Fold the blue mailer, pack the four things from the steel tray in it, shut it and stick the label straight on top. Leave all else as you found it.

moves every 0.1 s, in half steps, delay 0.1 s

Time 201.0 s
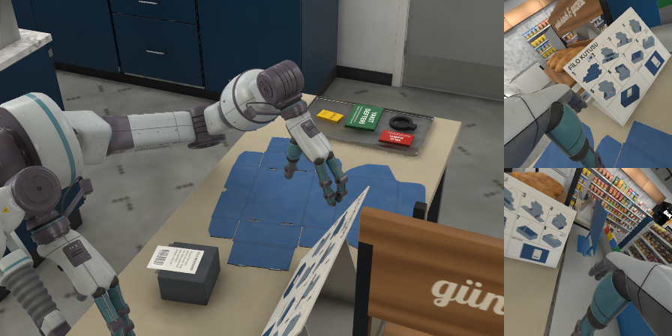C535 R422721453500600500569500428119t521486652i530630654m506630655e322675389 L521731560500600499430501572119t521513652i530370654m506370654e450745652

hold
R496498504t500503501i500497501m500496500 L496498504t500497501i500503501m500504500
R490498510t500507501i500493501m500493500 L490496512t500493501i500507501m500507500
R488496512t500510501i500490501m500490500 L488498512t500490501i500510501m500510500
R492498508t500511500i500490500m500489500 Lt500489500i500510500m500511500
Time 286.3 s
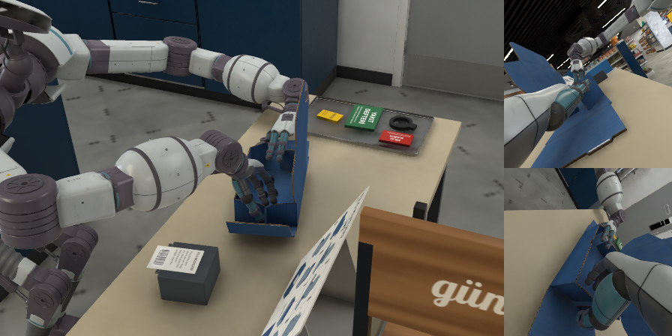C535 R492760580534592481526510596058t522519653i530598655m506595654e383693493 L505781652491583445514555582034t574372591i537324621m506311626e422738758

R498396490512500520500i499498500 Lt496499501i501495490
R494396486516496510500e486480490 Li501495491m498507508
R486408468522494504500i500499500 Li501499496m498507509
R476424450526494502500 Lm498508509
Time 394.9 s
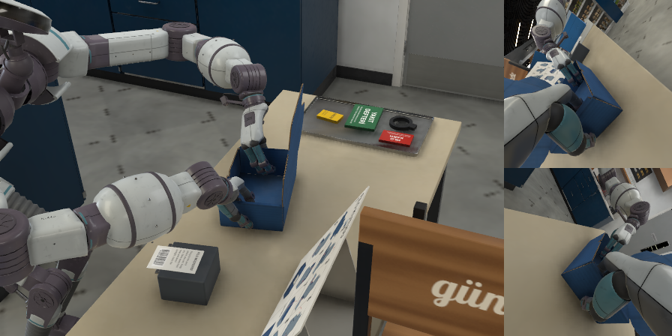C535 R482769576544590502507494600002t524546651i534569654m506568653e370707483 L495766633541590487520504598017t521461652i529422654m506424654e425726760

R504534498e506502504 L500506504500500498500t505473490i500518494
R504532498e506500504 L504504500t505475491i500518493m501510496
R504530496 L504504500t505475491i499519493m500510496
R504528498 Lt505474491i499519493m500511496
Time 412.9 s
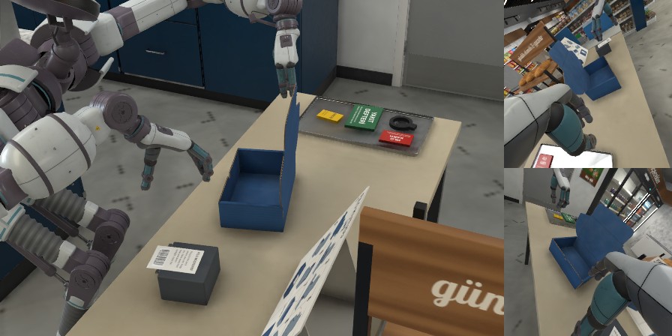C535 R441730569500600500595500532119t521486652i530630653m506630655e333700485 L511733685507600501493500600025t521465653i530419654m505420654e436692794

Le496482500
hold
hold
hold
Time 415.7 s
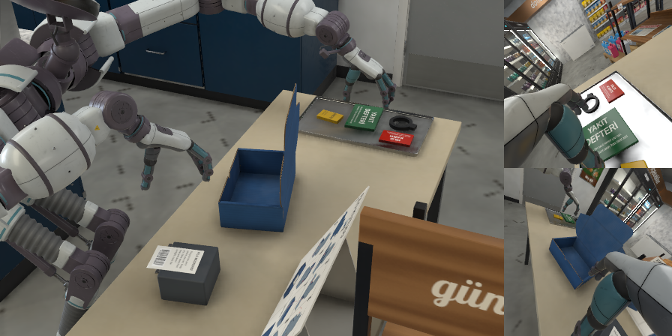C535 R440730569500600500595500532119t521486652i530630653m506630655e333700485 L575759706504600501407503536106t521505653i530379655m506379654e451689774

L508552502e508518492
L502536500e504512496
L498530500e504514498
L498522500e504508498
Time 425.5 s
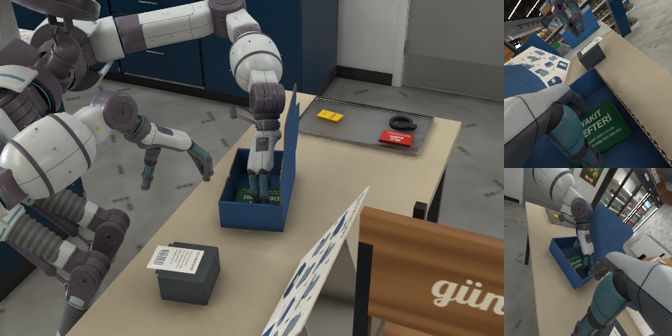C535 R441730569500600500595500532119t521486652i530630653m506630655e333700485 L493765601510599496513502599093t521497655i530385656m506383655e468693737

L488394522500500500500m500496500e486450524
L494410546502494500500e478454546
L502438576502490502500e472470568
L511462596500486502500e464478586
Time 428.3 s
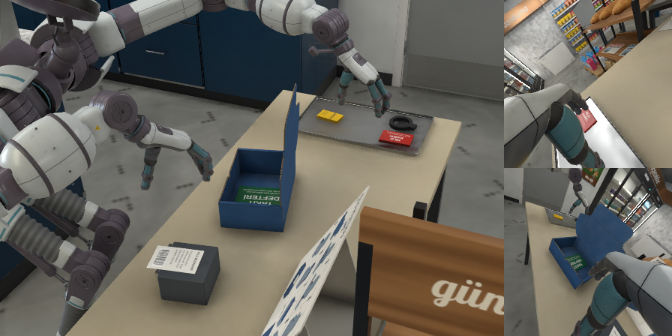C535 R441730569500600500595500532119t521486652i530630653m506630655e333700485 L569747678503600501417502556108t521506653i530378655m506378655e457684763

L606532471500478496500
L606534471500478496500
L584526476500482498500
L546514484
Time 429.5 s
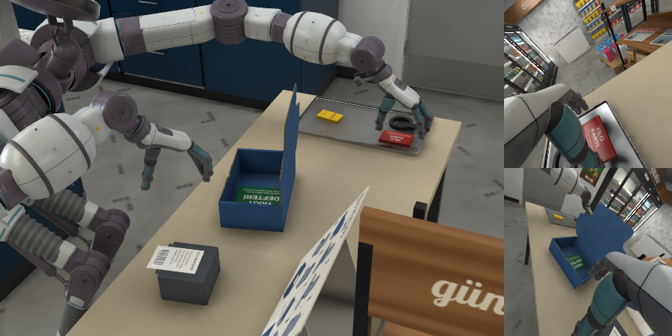C535 R441731569500600500595500532119t521486652i530630653m506630655e333700485 L596765671503600501408502539108t521506653i530378655m506378655e469698731

L498532500
L498532500
L500530500502500504500m500501501
hold
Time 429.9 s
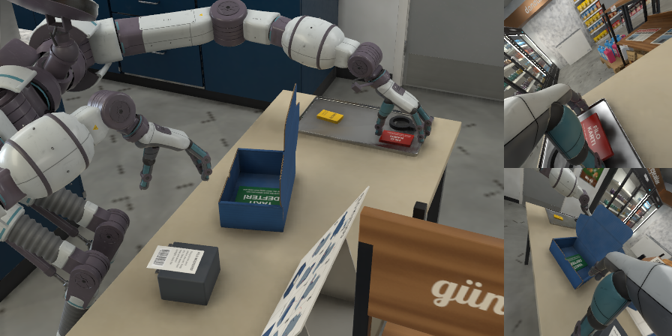C535 R440730569500600500595500532119t521486652i530630653m506630655e333700485 L596767670506600500408506539109t521507653i530378655m505377653e469700732

hold
Lm500501502
hold
hold
Lm501501503
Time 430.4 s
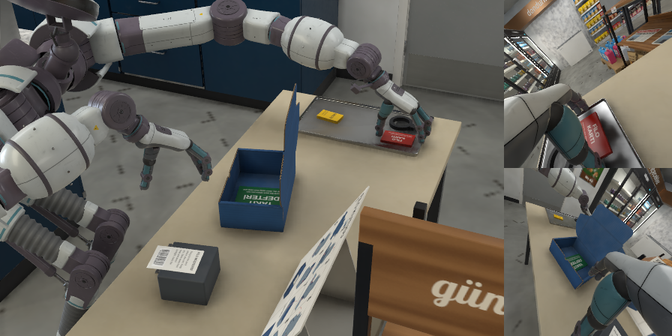C535 R440730569500600500595500532119t521486652i530630653m506630655e333700485 L596767670508600500408507539108t521507653i530378655m506378653e469700734

hold
L500512502
L500490500
L500464500
L500442498e500472486
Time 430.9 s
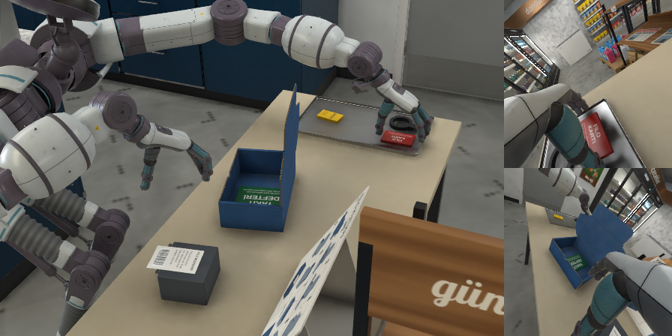C535 R441730569500600500595500532119t521486652i530630653m506630655e333700485 L596766670506600501408505539108t521507653i530378655m506378656e469699733

L498442500m499499499e498468490
Lm499499498e500482492
hold
hold
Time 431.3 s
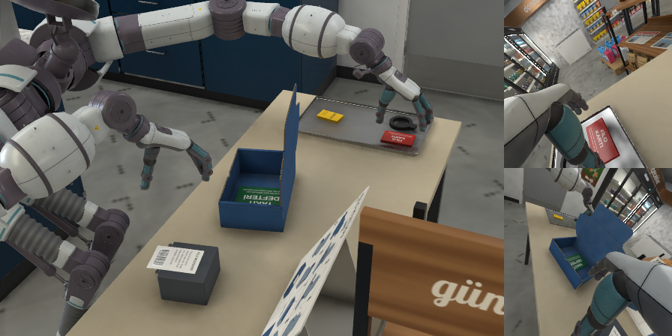C535 R440730569500600500595500532119t521486652i530630653m506630655e333699485 L596757670504600501408503539108t521507653i530378655m506378655e469694732

L502502500
hold
hold
L498498500
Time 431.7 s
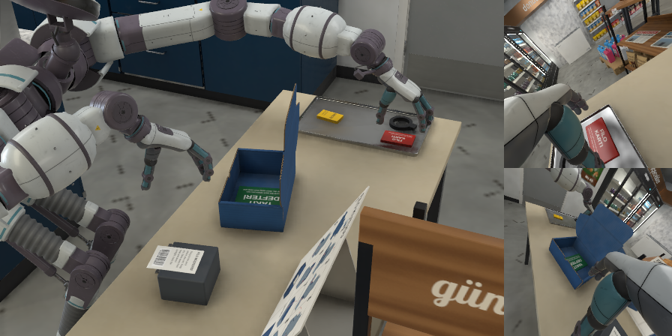C535 R441730569500600500595500532119t521486652i530630653m506630655e333700485 L596757671504600502408503539108t521507653i530378655m506378654e469694732

L498498500
hold
hold
hold
L502536500
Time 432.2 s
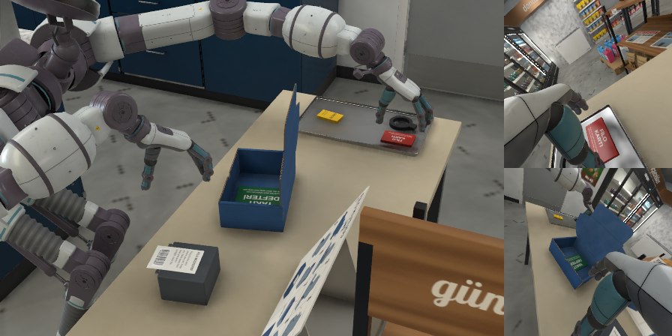C535 R441730569500600500595500532119t521486652i530630653m506630655e333700485 L596757671504600502408503539108t521507653i530378655m506378654e469694732

L502568500
L500580502
L502554500
L500528500
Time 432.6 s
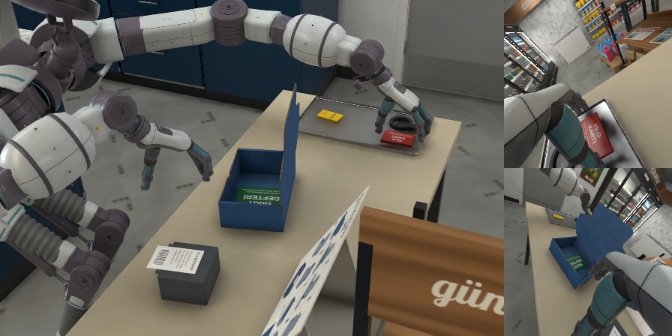C535 R441730569500600500595500532119t521486652i530630653m506630655e333700485 L596767671503600502408503539107t521507653i530378655m506379654e469700732

hold
hold
L502524502
Lm501498500
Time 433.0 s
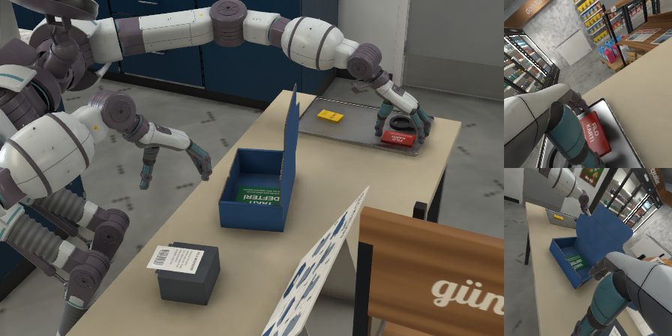C535 R440730570500600500595500532119t521486652i530630653m506630655e333700485 L596768670507600500408506539107t521507653i530378654m505379654e469701733

L502520502t500495500i500504500m500504500
L502512500t500492500i500508500m500507500
L502510500t500489500i500511500m500511500
L500510502t500489500i500502500m500511500
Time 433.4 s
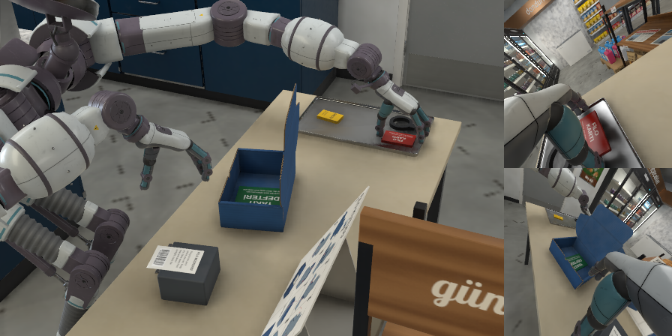C535 R440730569500600500595500532119t521486652i530630653m506630655e333700485 L596768670507600500408506539100t521502653i529380654m506383654e469701733

Lt500494500i501501501m500505500
Lt500498500i500506501m500500501
L498510502t500495500i500509501m500501500
Lt500493501i500511501m500502500
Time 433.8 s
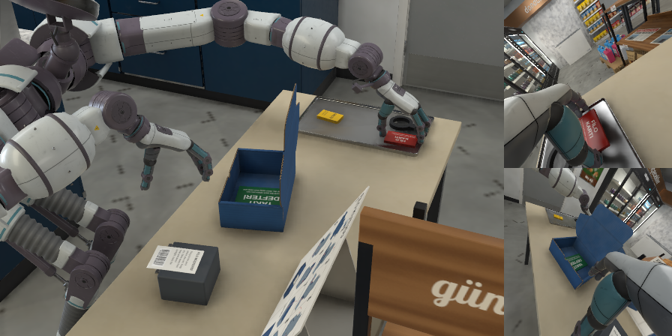C535 R440730569500600500595500532119t521486652i530630653m506630655e333700485 L596768670506600501408505539091t522495653i530380654m506389654e469701733

hold
hold
hold
hold
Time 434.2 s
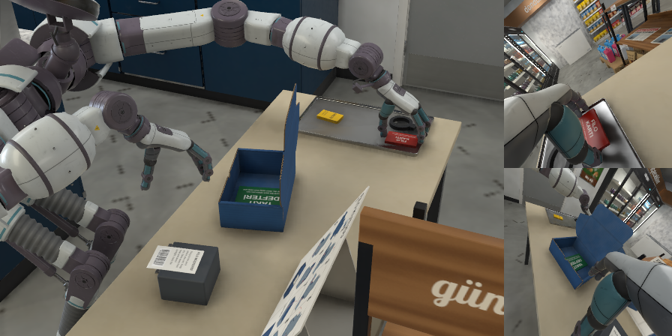C535 R440730569500600500595500532119t521486652i530630653m506630655e333700485 L597767670505600501408505539088t522493654i530381654m505388654e469700732

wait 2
L498486502e498482494
L496458504
L486424504502502504500
L470408508500506502500t500496499i500504500m500503500
L440418514500512500500i500503500m500503500e474446578
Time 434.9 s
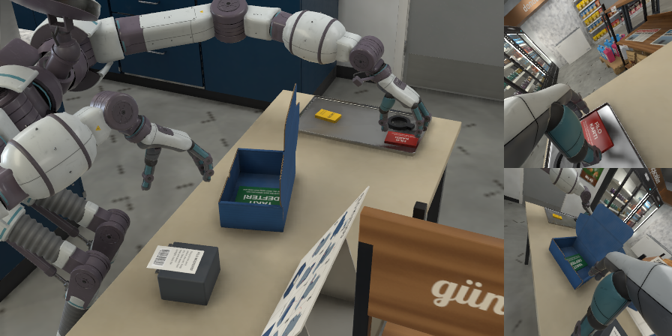C535 R441730569500600500595500532119t521486652i530630653m506630655e333700485 L595761671504600502408503539078t522489654i530390655m506390654e469695733

L432450518500514500500t500502499i500502500e468456586
L456482512t500502500i500499500m501500500
L486498504t500502500i500503500m500502500
hold
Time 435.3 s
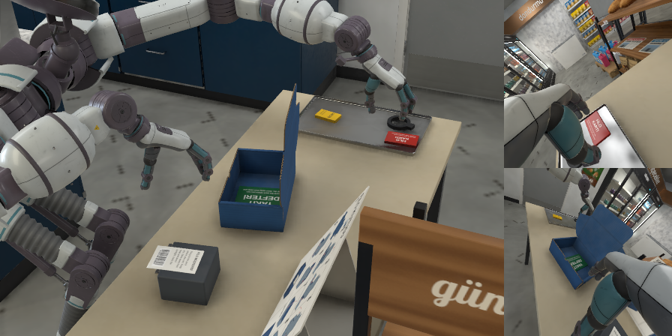C535 R440730570500600500595500532119t521486652i530630653m506630655e333699485 L585748674506600501411504546075t522488653i530393655m506393654e464687747

hold
Lm500501500
hold
L506502498500498500500t500503500i500497500m500498500
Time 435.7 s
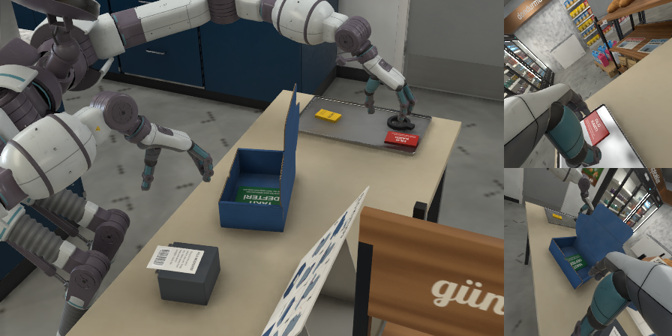C535 R441730569500600500595500532119t521486652i530630653m506630655e333699485 L585749673504600501411503546073t522488653i530395655m506395654e464687747

L528512490500492500500t500506500i500494500m500494500
L550522484500488502500t500510500i500491500m500491500
L560528480500484502500t500511500i500490500m500490500
L554524482500486500500t500510500i500490500m500490500
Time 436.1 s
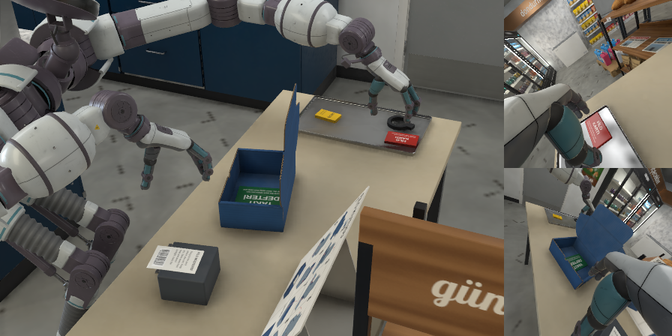C535 R440730570500600500595500532119t521486652i530630653m506630655e333699485 L589751672504600501409503542084t522494653i530390655m506389654e466689741

L532514490500490498500
Lt500503500
hold
hold
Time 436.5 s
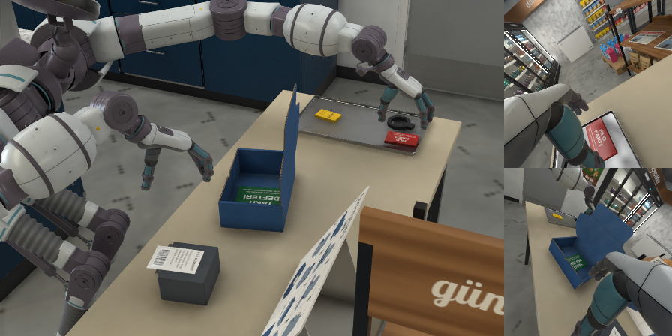C535 R441730569500600500595500532119t521486652i530630653m506630655e333699485 L597754669503600501407502535104t521504653i530380655m506380654e469693730

hold
hold
hold
L504502500
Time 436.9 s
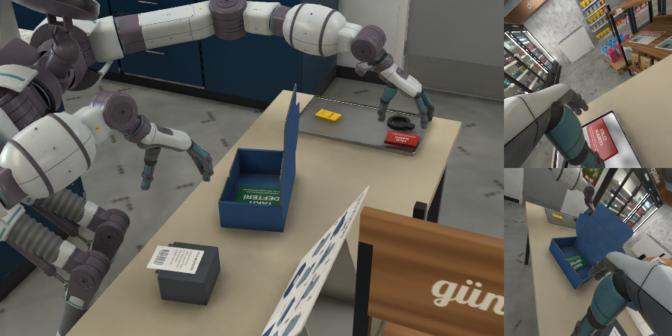C535 R441730569500600500595500532119t521486652i530630653m506630655e333699485 L597754669503600501407503535104t521504653i530380655m506380654e469693730

hold
L502504498
hold
hold
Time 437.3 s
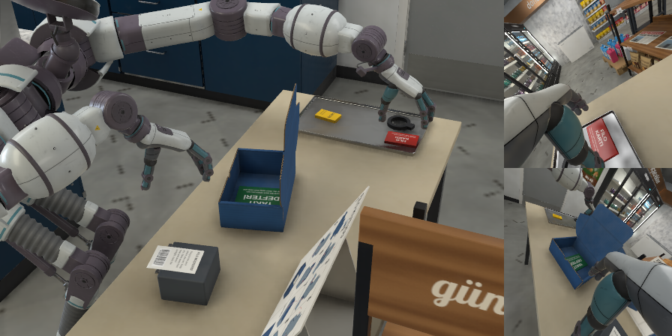C535 R441730569500600500595500532119t521486652i530630653m506630655e333699485 L597754669503600501407503535104t521504653i530380655m506380654e469694730

hold
L504532500t500498500i500502500m500502500e502510492
L508560498t500496501i500501500m500501500
L508570496t500491501i500504501m500503500
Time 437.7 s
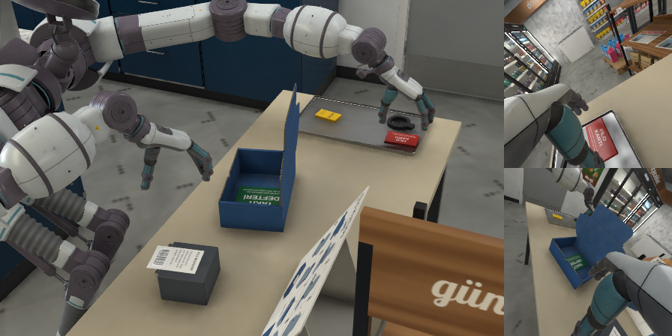C535 R440730569500600500595500532119t521486652i530630653m506630655e333699485 L597758670503600501407503535102t521503653i530381655m506380654e469694729

L506550496t500499500i500499500m501500500
L500536500t500502499i500500499m500501500
L498528500
L498522502t500503500
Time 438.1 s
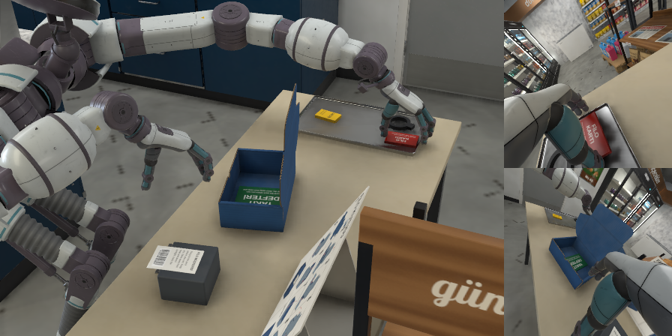C535 R441730569500600500595500532119t521486652i530630653m506630655e333699485 L598767669503600501406503535099t521501653i530382655m506382654e470700727

Lt500501500
hold
hold
hold
Lt501496500i500506500
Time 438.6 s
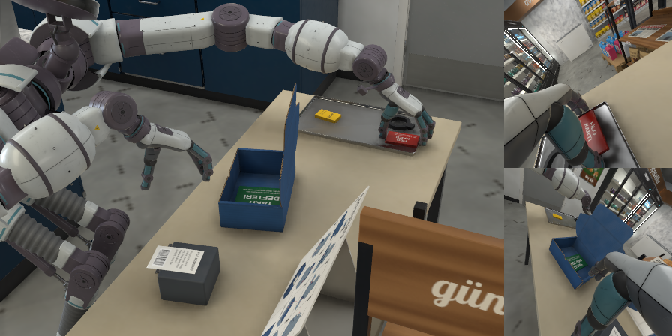C535 R440730569500600500595500532119t521486652i530630653m506630655e333699485 L598769669503600501407502535101t521502653i530382654m506381654e470702726

Lt500492500i500509500
Lt500489500i500502500
Lt500494501i500504501m500501500
Lt501495501i500506501m500502500
L502508502t501493501i500510501m500504500
Li500509501
